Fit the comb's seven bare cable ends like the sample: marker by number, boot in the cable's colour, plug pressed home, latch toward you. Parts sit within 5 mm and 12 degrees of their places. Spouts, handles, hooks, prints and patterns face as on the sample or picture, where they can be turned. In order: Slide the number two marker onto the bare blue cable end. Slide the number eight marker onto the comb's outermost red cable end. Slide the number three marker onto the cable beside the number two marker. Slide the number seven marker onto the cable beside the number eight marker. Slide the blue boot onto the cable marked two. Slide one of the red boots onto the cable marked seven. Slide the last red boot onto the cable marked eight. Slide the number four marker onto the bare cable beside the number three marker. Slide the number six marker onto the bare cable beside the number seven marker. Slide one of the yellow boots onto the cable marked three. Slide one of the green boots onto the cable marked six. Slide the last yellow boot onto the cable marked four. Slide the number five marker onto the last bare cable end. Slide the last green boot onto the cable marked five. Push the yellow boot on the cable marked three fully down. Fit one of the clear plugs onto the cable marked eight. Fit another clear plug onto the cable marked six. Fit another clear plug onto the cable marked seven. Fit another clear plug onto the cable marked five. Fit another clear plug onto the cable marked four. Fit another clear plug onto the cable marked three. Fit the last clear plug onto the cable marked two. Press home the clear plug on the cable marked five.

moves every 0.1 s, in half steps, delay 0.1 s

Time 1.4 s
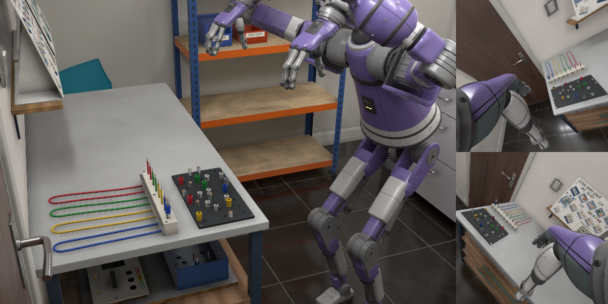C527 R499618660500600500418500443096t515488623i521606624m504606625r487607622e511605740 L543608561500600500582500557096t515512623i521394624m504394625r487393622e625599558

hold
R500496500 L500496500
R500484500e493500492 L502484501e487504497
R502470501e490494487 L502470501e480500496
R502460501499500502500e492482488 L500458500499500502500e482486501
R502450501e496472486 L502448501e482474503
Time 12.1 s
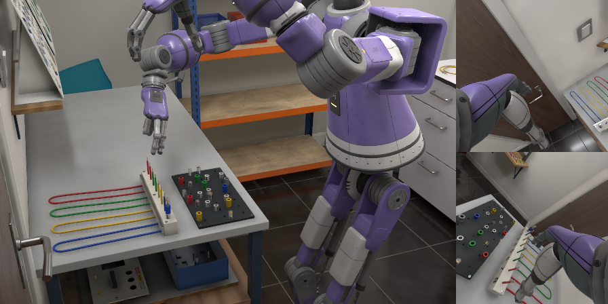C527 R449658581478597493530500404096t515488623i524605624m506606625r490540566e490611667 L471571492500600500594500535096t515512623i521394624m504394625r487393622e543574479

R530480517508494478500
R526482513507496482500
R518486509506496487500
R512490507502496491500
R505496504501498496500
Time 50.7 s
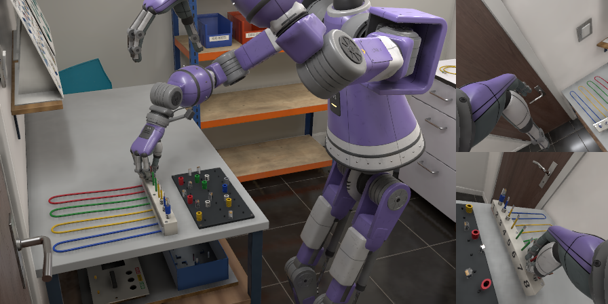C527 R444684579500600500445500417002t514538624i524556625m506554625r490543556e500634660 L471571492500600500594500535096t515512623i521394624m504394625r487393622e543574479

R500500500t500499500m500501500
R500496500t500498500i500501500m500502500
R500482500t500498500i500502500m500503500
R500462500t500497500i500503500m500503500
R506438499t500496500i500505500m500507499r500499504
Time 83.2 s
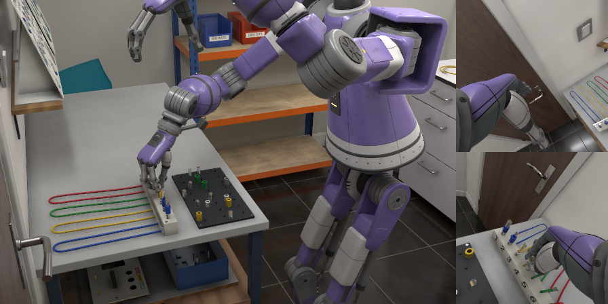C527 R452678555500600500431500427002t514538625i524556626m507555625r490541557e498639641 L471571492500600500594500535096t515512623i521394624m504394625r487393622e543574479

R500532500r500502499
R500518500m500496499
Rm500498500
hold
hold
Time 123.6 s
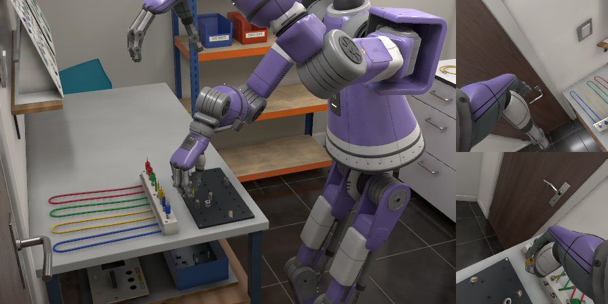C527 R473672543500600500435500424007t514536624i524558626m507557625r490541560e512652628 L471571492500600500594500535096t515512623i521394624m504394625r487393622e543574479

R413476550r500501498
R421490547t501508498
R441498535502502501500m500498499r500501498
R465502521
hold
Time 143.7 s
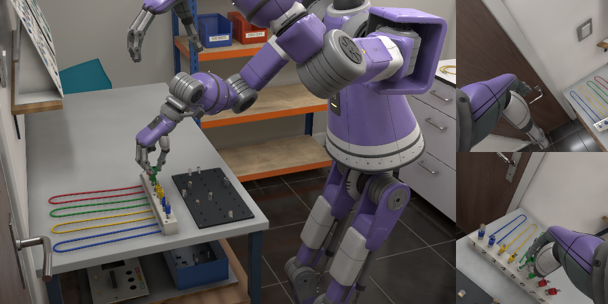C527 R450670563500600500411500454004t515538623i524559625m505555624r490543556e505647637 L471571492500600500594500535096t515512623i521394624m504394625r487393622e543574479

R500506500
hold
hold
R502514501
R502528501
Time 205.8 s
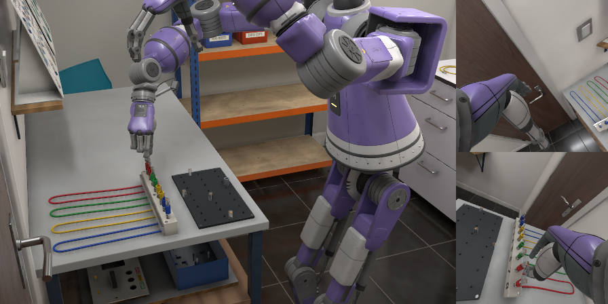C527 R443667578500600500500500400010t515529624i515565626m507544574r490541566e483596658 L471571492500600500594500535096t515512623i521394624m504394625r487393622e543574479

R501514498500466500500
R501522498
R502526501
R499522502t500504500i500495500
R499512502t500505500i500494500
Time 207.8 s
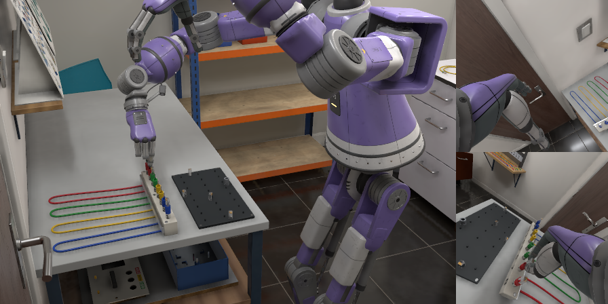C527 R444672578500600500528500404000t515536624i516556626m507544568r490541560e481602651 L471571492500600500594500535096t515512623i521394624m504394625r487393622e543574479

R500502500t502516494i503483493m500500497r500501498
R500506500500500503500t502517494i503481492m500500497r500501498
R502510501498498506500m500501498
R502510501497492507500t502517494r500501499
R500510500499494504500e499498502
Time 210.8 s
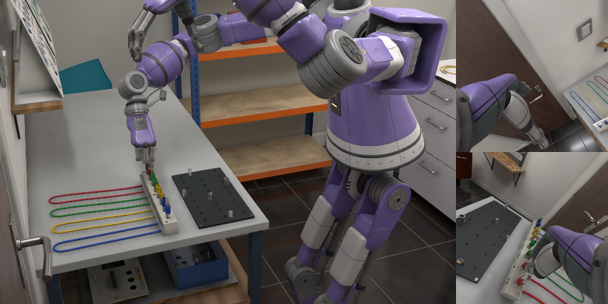C527 R444676578500600500528500404000t515536624i516555625m507545563r490543556e482605650 L471571492500600500594500535096t515512623i521394624m504394625r487393622e543574479

R500494503
hold
R500496500t503525490i505473487
hold
Rt502515495i503483493
Rt500503499i500497499
Rt500499500i500501500
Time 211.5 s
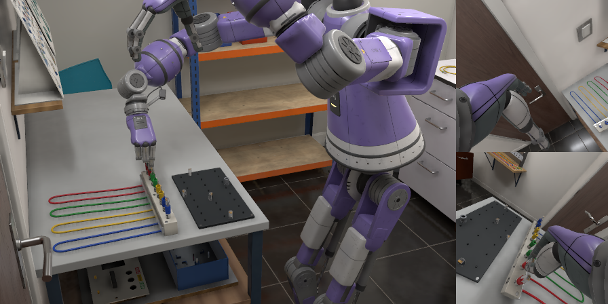C527 R444675578500600500528500404000t515536624i516556626m507545563r490543556e481603650 L471571492500600500594500535096t515512623i521394624m504394625r487393622e543574479

Rt500499500i499501500
Rt500498499i500501499
Rt500498499i500502499
Rt500493500i499508499m500499503r500499503
Rt500494501r500499505
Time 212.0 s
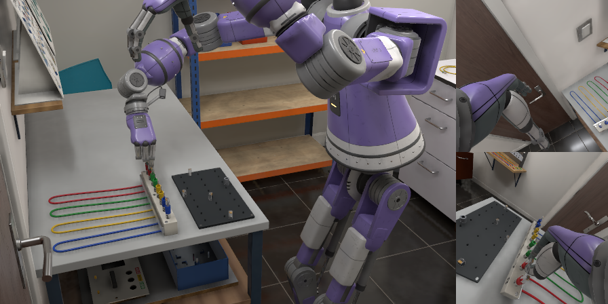C527 R444675578500600500528500404004t515533623i516559625m507545563r490543556e481603650 L471571492500600500594500535096t515512623i521394624m504394625r487393622e543574479

Rt500495501m500499507r500499505
Ri498509501m500500505r500499506
R501494498t500493502i498509502m499500504r500499505
R501476498t500492502i498510502m499500502r500499504
R506466505500510500500t501491502i499510502m500500502
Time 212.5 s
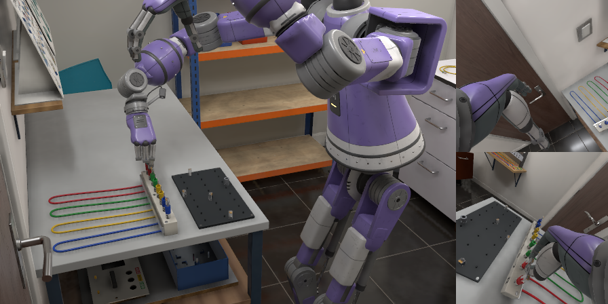C527 R444674578500600500528500404005t515532623i516560624m507544570r490541563e481603651 L471571492500600500594500535096t515512623i521394624m504394625r487393622e543574479

R519476518502532501500t501498500i500503500m500500502
R530488530502554501500t500502500i500497500m500500502r500500501
R535498530500564500500m500500502e528460574
R534504528497566500500e525456559
R532508524498560499500t500502500m500500501e522468543
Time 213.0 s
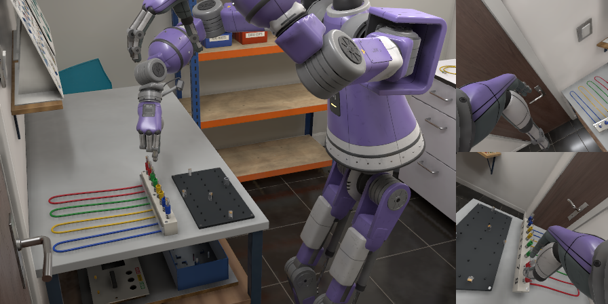C527 R448669583499600502500502400014t515527625i515568626m506544573r490540566e485595665 L471571492500600501594500535096t515512623i521394624m504394625r487393622e543574479

R532510521498556499500e524498537
R529514521498558499500e530532540
R528516525500566500500e531546538
R527518527500570500500
R527516524499568502500
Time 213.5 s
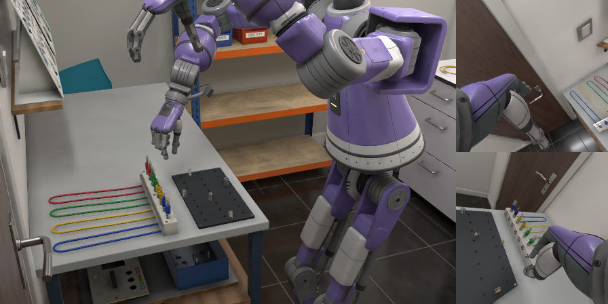C527 R458672590501600501441501419011t515529625i515566626m506544574r490541566e492597676 L471571492500600501594500535096t515512623i521394624m504394625r487393622e543574479

R527518524499568502500
R527520524500568500500
R528520523500564500500e495528483
R525516520502556501500t500502500i501497500
R514510511502536501500
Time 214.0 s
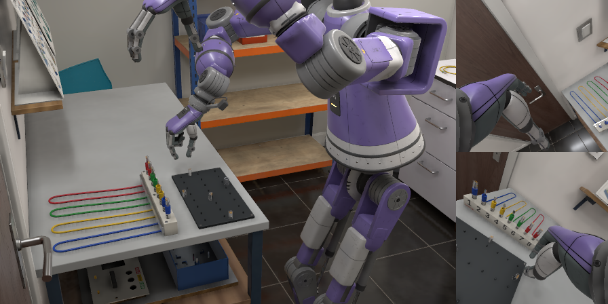C527 R466677597500600499405500470011t515529625i515566626m506544574r490541566e495606677 L471571492500600500594500535096t515512623i521394624m504394625r487393622e543574479

R505504504i500498500
hold
hold
R500502500
hold
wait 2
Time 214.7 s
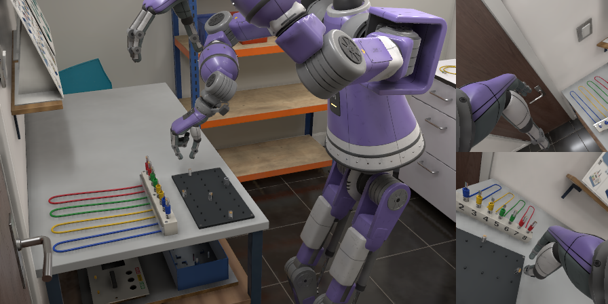C527 R467678599500600500401500485008t515531625i515563626m506544574r490541566e494608675 L471571492500600500594500535096t515512623i521394624m504394625r487393622e543574479

R504516498
R508532496
R510544498
R510548498
R506540499500502500500
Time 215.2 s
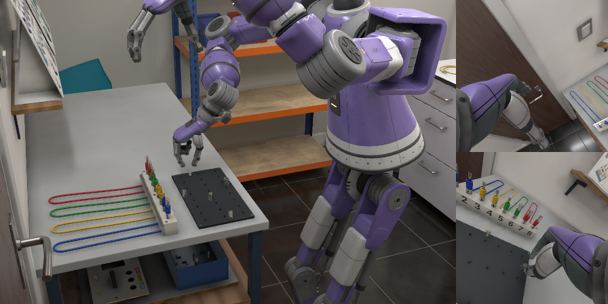C527 R469686598500600500401500485008t515531625i515563626m506544574r490541566e494611674 L471571492500600500594500535096t515512623i521394624m504394625r487393622e543574479

R503528500t500504500i501496500
R501514498t500506500i501493500
Rt500506500
Rt500506500i501493500
Rt500504498i501495498
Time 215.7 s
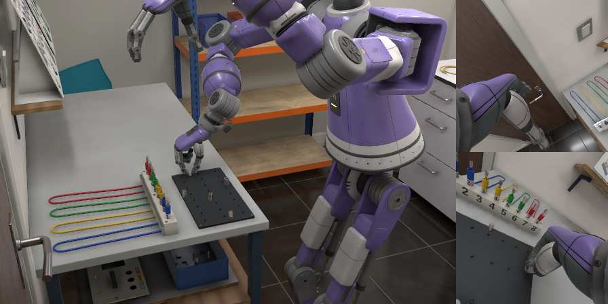C527 R469691598500600500401500486001t515535625i516559626m506544574r490541566e495615672 L471571492500600500594500535096t515512623i521394624m504394625r487393622e543574479

Rt500509497i501491497m500500498r500500498
Rt501513495i502487494m500500497r500500497
Rt501514495i502487495m500500497
R500496500t502515495i503486495m500500497r500500497
R500480500i502486495m500500497r500500497
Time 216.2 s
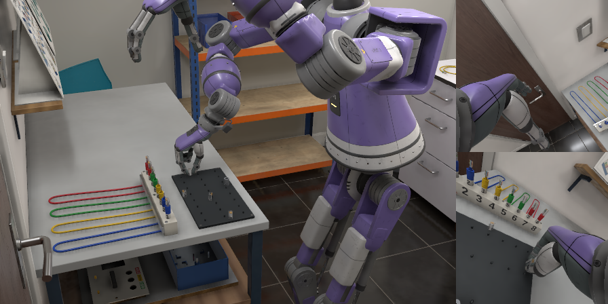C527 R470691598500600500401500486000t515536624i516557626m506544571r490541563e495615672 L471571492500600500594500535096t515512623i521394624m504394625r487393622e543574479

R498460499500494500500m500500497e495474509
R493448492500470500500m500500497r500500497e498456522
R491444482501446498500
R483450471498434499500m500500497r500501497
R476458457498430499500
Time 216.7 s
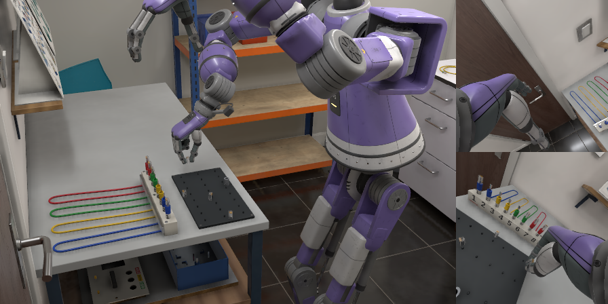C527 R468680596500600501406500466000t515536624i516557626m506544567r490541559e495607676 L471571492500600500594500535096t515512623i521394624m504394625r487393622e543574479

R471468451500430500500
R469474446500428500500m500500497r500501498e471458472
R469476446500428500500
R467476448500432500500
R469482449498436499500
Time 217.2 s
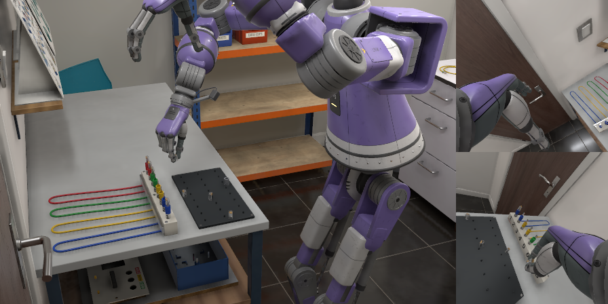C527 R460671582500600501452501412000t515536624i516557626m507544563r490542556e489596672 L471571492500600500594500535096t515512623i521394624m504394625r487393622e543574479

R469486452500440500500
R471492451500438500500
R472496446500434500500
R474500446498438499500
R477502456498452499500
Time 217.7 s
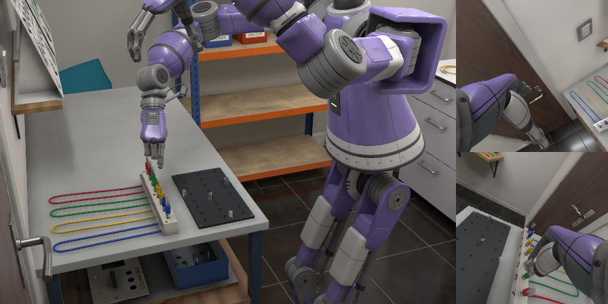C527 R452668567500600501510501400000t515536624i516557626m507544563r490542556e481596654 L471571492500600500594500535096t515512623i521394624m504394625r487393622e543574479

R484502472499470502500
R493500487499488502500
R498500499
hold
hold
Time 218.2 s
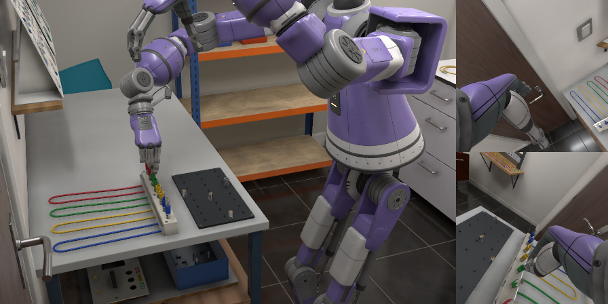C527 R449668562500600500528500404000t515536624i516557626m507544563r490542556e479601642 L471571492500600500594500535096t515512623i521394624m504394625r487393622e543574479

hold
R500504500
R500506503
R500510503500498500500
R500510500
R501512498
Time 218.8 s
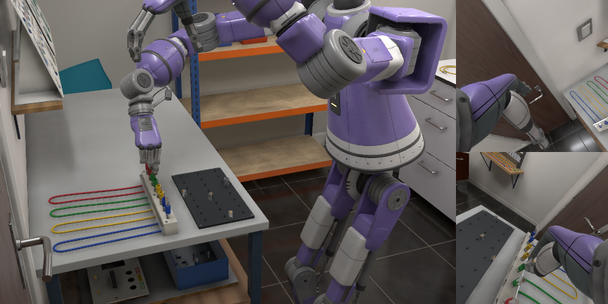C527 R449670562500600500528500404000t515536624i516557626m507544563r490542556e480601643 L471571492500600500594500535096t515512623i521394624m504394625r487393622e543574479

R500512500
R499508502
hold
hold
hold
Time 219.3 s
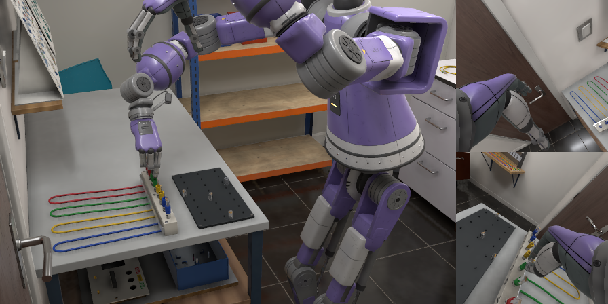C527 R449672562500600500529500404000t515536624i516557626m507544563r490542556e480603642 L471571492500600500594500535096t515512623i521394624m504394625r487393622e543574479

R500504500t503517494i503483494m500501500r500501500
R500508500499500504500i503483493
R500508500498494509500
R502508501498492509500i503483493
R500510500501506498500
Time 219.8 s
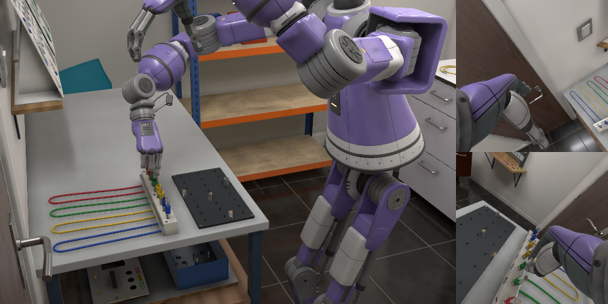C527 R449673562496600499531500405000t515536624i516556626m507545563r490543556e480603642 L471571492500600500594500535096t515512623i521394624m504394625r487393622e543574479

R500512500504518488500e498498496
R499512502501504496500e498500496
R500514503498486509500
R500514503500494503500
R499514502505508491500
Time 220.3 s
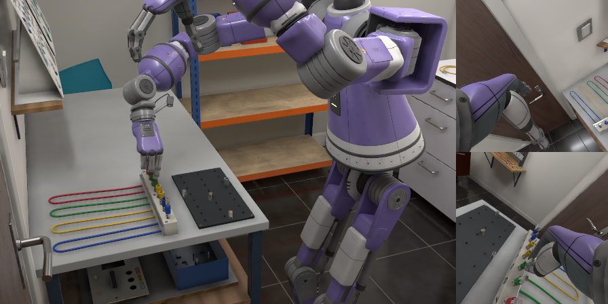C527 R449674562496600498530500405000t516536624i516556625m507545563r490543556e480603643 L471571492500600500594500535096t515512623i521394624m504394625r487393622e543574479

R499508502
R499500502501498498500
R502500501
R500500500500498500500
hold
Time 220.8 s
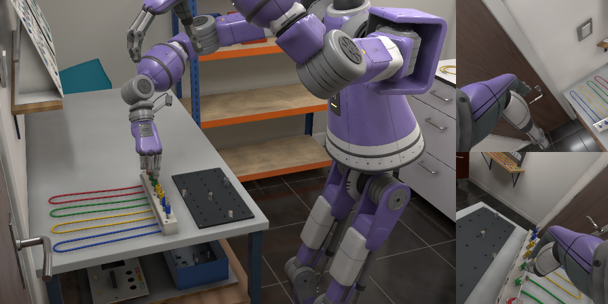C527 R449673562500600500528500404000t516536624i516556625m507545563r490543556e480603642 L471571492500600500594500535096t515512623i521394624m504394625r487393622e543574479

hold
R500502500498494506500t502519493i503482493
R502504501497492510500t502520493
R500506503500506500500
R499510502503518490500i504481492
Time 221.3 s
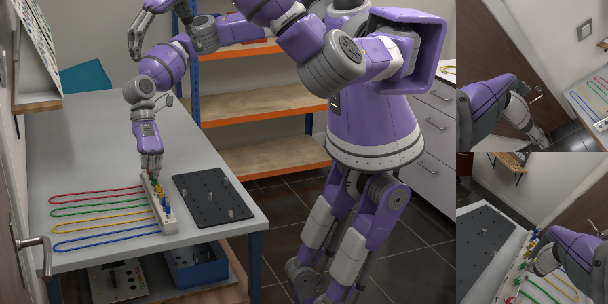C527 R449674562496600499531500405000t516537624i516557626m507545563r490543556e480603642 L471571492500600500594500535096t515512623i521394624m504394625r487393622e543574479

R500514500501502498500t502519493
R500514500498484509500
R503514500499494502500
R502512501502510491500t503519493i496481492
R497500497503508493500
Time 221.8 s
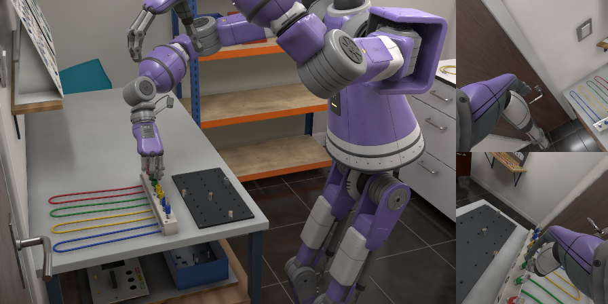C527 R450675563498600499528500404000t513538624i525552625m507545563r490543556e480604642 L471571493500600500594500535096t515512623i521394624m504394625r487393622e543574479

R498490496501498498500t503516494i494491496
R502488491i496498499e497490495
R500490490498498499500e498490493
Ri499494497
hold
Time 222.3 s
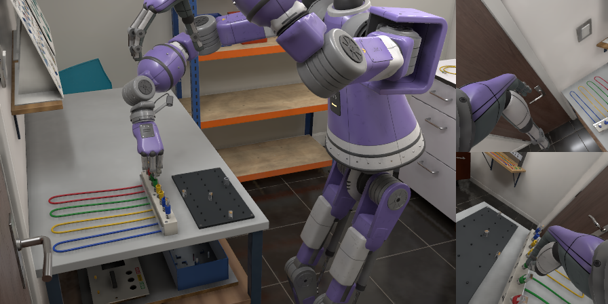C527 R450675564501600501528501404000t511542623i519543621m507545563r490543556e480603642 L471571493500600500594500535096t515512623i521394624m504394625r487393622e543574479

R492492491t507515494
R495496496
R497500500i501497498
R497500500t507509497i500502500m500499502r500499502
Rt506496500i498513503m500498507r500497506
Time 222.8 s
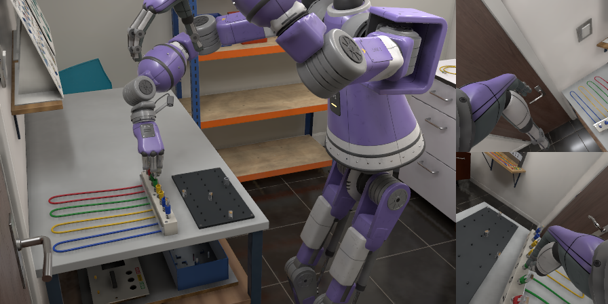C527 R450675564500600501528500404000t510542622i519543621m507545563r490543556e480603643 L471571492500600500594500535096t515512623i521394624m504394625r487393622e543574479

Rt505487502i497521505m500500508r500498506
Rt505487502i497523505m500501507r500499506
R497500495499500502500t503489502i496524505m500500506r500499505
R497500495t503488502i495527505
Rt504486503i494530506
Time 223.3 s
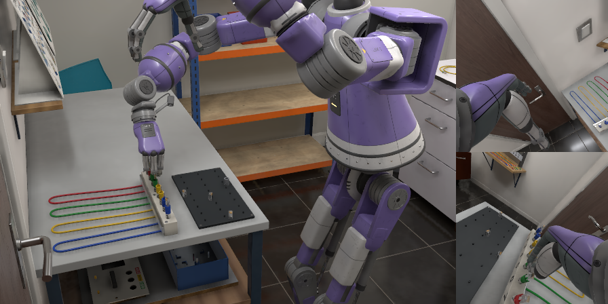C527 R451675565500600501529501404000t512539622i518548620m507544573r490540565e480603643 L471571493500600500594500535096t515512623i521394624m504394625r487393622e543574479

Rt505483503i494534506r500500501
Rt506480504i494537506
Rt506478504i493540506
Rt507475504i493544505
Rt507473504i493546505
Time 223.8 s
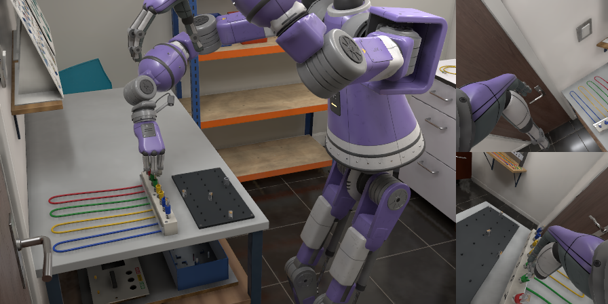C527 R451675565500600501529501404000t513539622i518549621m507544575r490540566e480603644 L471571493500600500594500535096t515512623i521394624m504394625r487393622e543574479

Rt506472503i493546504
R497500482t499494500i493543502
R493494474t496510499
R490486468t495514499i493541501
R490486468t497511499i493542502
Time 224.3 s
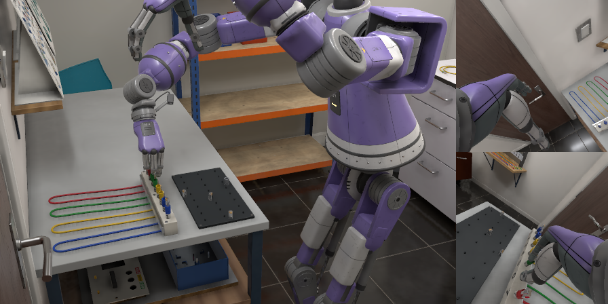C527 R450674567500600502529501404015t517520625i517555623m507544575r490540566e480603644 L471571493500600500594500535096t515512623i521394624m504394625r487393622e543574479

Rt499507500i493543502
Rt499507499
Rt498507499
Rt497507499i492542500
Rt497507499i492541500
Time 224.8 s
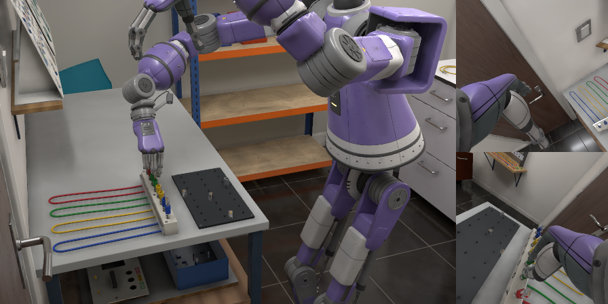C527 R450674567501600502529502404009t517526625i517556624m507544575r490540566e480603644 L471570493500600500594500535096t515512623i521394624m504394625r487393622e543574479

R491486467i492540500
R491476467
R490464468t496506499
R491454467
R491448467493506502500t496504499
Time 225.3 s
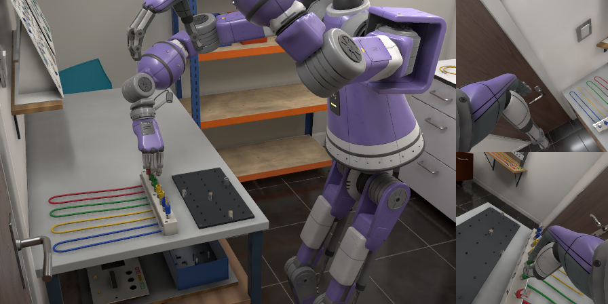C527 R451672566501600502529502404007t516531624i516564625m507544575r490540566e480602644 L471570493500600500594500535096t515512623i521394624m504394625r487393622e543574479

R495482491500530500500t499499500i499500500
R497498500500556500500t501496500i503476500e501468534
R501496506500566500500i503473500
R503498503500564500500t501497500
R501500498498560499500i501492499
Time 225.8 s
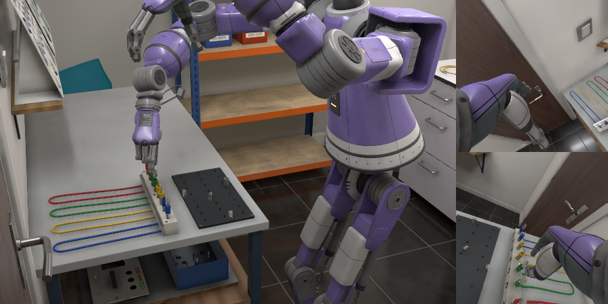C527 R449667563500600501489501401011t514530624i514570626m507543575r490540566e479594648 L471571493500600500594500535096t515512623i521394624m504394625r487393622e543574479

R501500498498560499500e501476508
R503500500500560500500e503514513
R500500503500566500500
R497498500499570502500
R496496499499572502500
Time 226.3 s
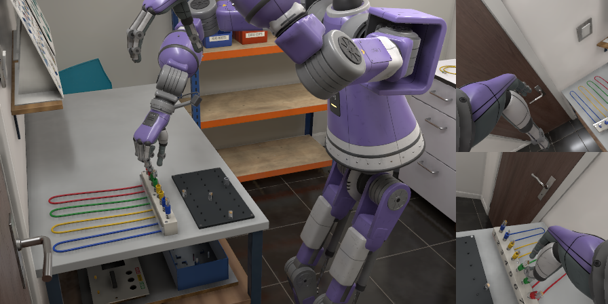C527 R450667563501600501436501423010t514529624i515565625m507544575r490540566e480592651 L471571492500600500594500535096t515512623i521394624m504394625r487393622e543574479

R498498499499572502500
R500500500499572502500
R500504500502562501500
R500512500502536501500
R500520500
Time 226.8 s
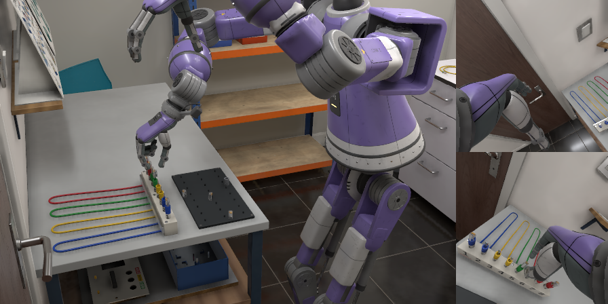C527 R450667563500600500404500473010t514529624i515565625m507544575r490540566e479599644 L471571492500600500594500535096t515512623i521394624m504394625r487393622e543574479

R500524500e501506493
R500522500t500502500i500497500
R500512500t501503500i501496500
hold
Rt500503500i500496500
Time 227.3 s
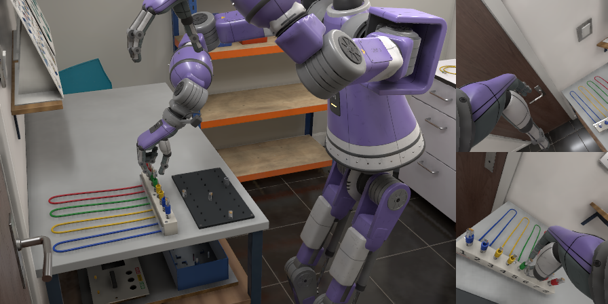C527 R450672563500600500403500475007t515531624i516562625m507544575r490540566e479601641 L471571492500600500594500535096t515512623i521394624m504394625r487393622e543574479

Rt500503500i500496500
Rt500503500i500496500
Rt500503500i501496500
Rt500503500i501496500
Rt500504500i501495500
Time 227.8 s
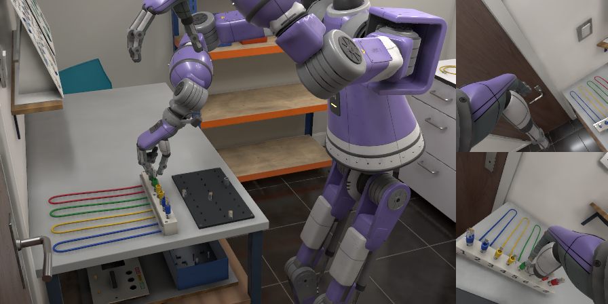C527 R450672563500600500403500475000t515535624i516557626m507544575r490540566e479601642 L471571492500600500594500535096t515512623i521394624m504394625r487393622e543574479

Rt500502499i500497499m499500499
Rt501506498i501494497m500500497r500500498
Rt501507498i501494497r500500497
Rt501509498i501492498m500500497
R500496500m500500497r500500497
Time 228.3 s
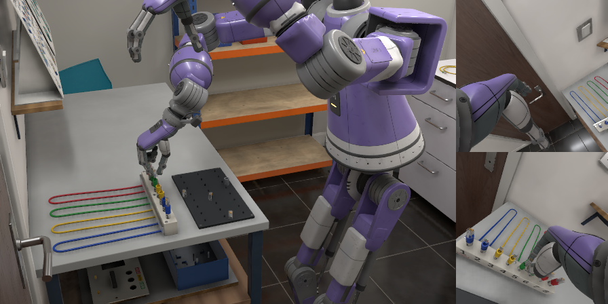C527 R450672563500600500403500475000t515536624i517555625m507544572r490540564e479601642 L471571492500600500594500535096t515512623i521394624m504394625r487393622e543574479

R498494499i501492498m500500497r500500497
Ri501491497m500500497
Rt502509497m500500497r500500497
Rm500500497
Rm500500497r500501497
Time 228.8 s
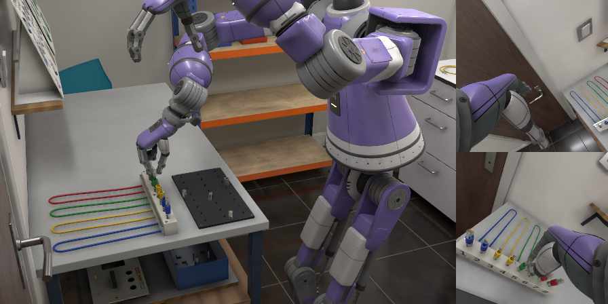C527 R449671563500600500403500475000t515536624i516555626m506544567r490540560e479601642 L471571492500600500594500535096t515512623i521394624m504394625r487393622e543574479

R500500500t502511497i502489496m500500497
R500506500t502512496i502488495r500501498
R502510501m500501498r500501499
R503510500r500501499
R501510498t502513495i502488495r500501499
